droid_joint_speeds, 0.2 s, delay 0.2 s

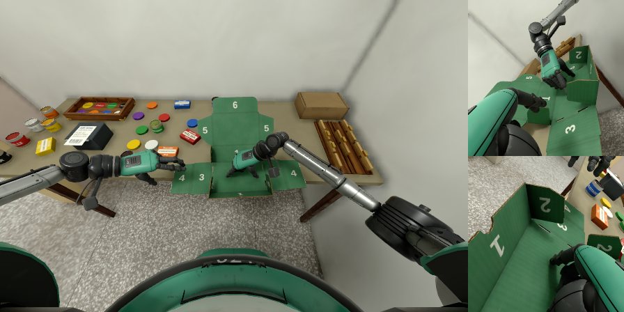R joints 35 30 -51 92 69 -67 -49, 423 -34 793, -1 -2 -100, 4 100 -2, 72, tips 15 -12 123, 15 108 123, 6 44 74, -10 40 66, -21 40 60. L joints -14 80 -12 115 137 -34 -91, 374 223 885, 20 -34 -92, -31 87 -39, 96, tips 16 12 123, 23 -106 124, 6 -106 125, -10 -40 66, -21 -39 59. Torso joints 298. Base. Head 0 49. Camera 107 0 1345, 60 0 -80, 0 -100 0

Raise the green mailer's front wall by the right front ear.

[0.02, -0.02, 0.01, -0.05, -0.04, 0.03, 0.07, 0.26, 0.000, 0.000, 0.000, -0.001, -0.005, 0.000, 0.000, 0.000, 0.000, 0.000, 0.000, 0.000, 0.000, 0.000, 0.000, 0.02, -0.01, -0.02, 0.00, -0.02, 0.00, 0.01, 0.00, 0.000, 0.000, 0.000, 0.000, 0.000, 0.000, 0.000, 0.000, 0.000, 0.000, 0.000, 0.000, 0.000, 0.000, 0.000, 0.000, 0.000, 0.000, 0.00, 0.00, 0.00]
